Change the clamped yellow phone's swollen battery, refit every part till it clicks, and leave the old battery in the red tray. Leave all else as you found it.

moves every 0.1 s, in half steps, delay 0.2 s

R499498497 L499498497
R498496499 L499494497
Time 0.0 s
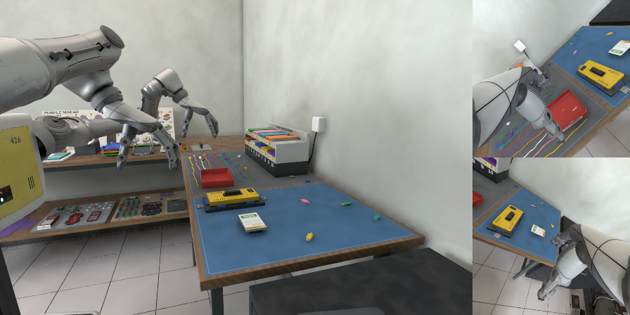C515 R447539385500600500600500505103t509490633i525612635m507613635r489613631e427503298 L461539484500600500400500495103t509510633i525388635m506387635r489387631e382531540

R496488498e500492500 L496486498e503490499
R496476498e500480500 L496474498e503478499
R497464497e501470498 L496464498e503470497
R499454497e500462500 L499454497e505462498
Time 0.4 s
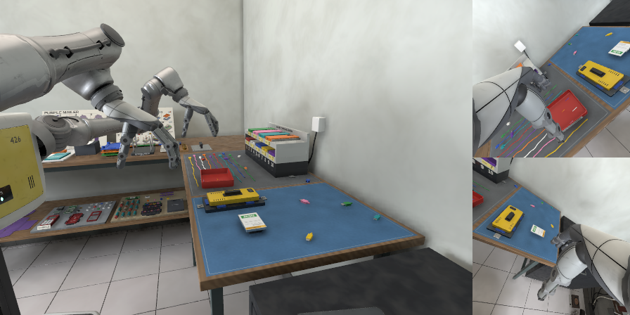C515 R447538385500600500600500505103t509490633i525612635m507613635r489613631e427503298 L461538484500600500400500495103t509510633i525388635m506387635r489387631e383530540

R499452497e500460500 L499452497e506460496
R498452499e500460500 L498452499e506460496
R496458498e502464501 L496458498e505464498
R496460498e502464501 L496458498e503462499
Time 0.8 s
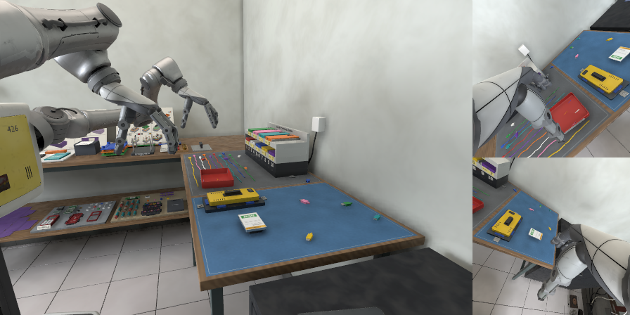C515 R447529385500600500600500505103t509490633i525612635m507613635r489613631e427495298 L462528484500600500400500495103t509510633i525388635m506387635r489387631e383522540

R499460497e501462498 L499458497e503462497
R499458497e501462498 L499458497e503462497
R499456497e500462500 L497456497e505462498
R496462498e502466501 L496460498e503464499
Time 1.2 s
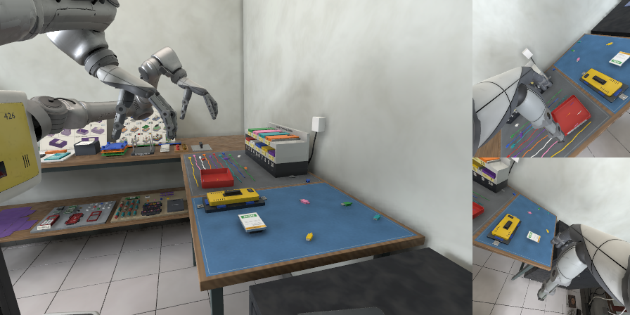C515 R447520385500600500600500505103t509490633i525612635m507613635r489613631e427486298 L462520484500600500400500495103t509510633i525388635m506387635r489387631e383514540

R496460498e500464500 L498458499e503462497
R499462497e501466498 L498462499e503466497
R499462497e501466498 L497462497e503466497
R499464497e503466499 L497462497e503466497
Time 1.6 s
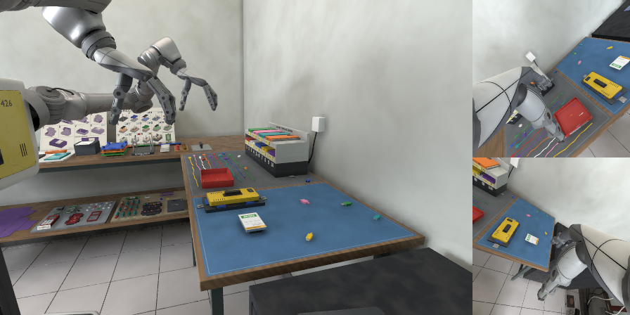C515 R447512385500600500600500505103t509490633i525612635m507613635r489613631e427478298 L462512484500600500400500495103t509510633i525388635m506387635r489387631e383506540

R496458498e502460501 L499456497e505460498
R496452498e500458500 L498452499e505456498
R496456498e500462500 L496456498e503462497
R497462497e501468498 L496460498e505466498
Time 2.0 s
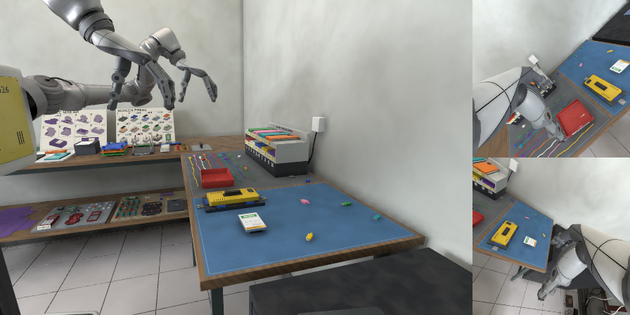C515 R447504385500600500600500505103t509490633i525612635m507613635r489613631e427470298 L462504484500600500400500495103t509510633i525388635m506387635r489387631e383498540

R499462497e503466499 L497460497e505466498
R499458497e503460499 L499456497e505460498
R496456498e503458499 L497458497e503458499
R496464498e503462499 L496464498e500462500
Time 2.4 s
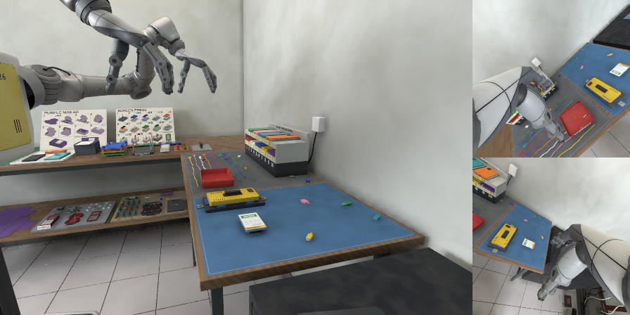C515 R447496385500600500600500505103t509490633i525612635m507613635r489613631e427462298 L461495484500600500400500495103t509510633i525388635m506387635r489387631e383490540

R496476498e503476499 L496474498e501474498
R497488497 Le503488499
R499496497
hold
